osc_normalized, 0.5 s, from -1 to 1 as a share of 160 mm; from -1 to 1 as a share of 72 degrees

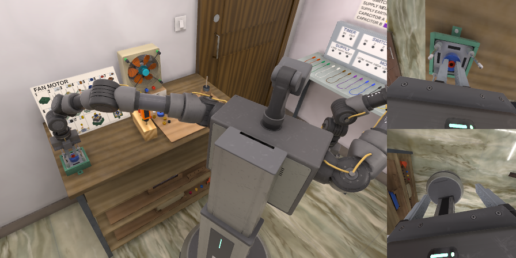R 342 -180 914, 0 0 -100, 0 -100 0, 110. L -285 758 886, 0 0 -100, 93 -37 0, 17. Base. Camera -587 -133 1762, 61 42 -67, 58 -81 2

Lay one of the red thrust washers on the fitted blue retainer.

[0.000, 0.000, 0.000, 0.000, 0.000, 0.000, -1.00, 0.001, -0.004, 0.014, 0.000, 0.000, 0.000, 0.43, 0.000, 0.000, 0.000]
